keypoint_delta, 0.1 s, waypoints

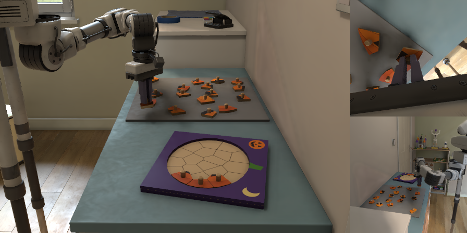R -95 382 1070, 1 100 0, -67 1 -74, 10. Base. Camera 1229, 0 38 92, 100 1 0

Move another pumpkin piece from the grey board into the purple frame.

R514489476492501496509501507 B500500500
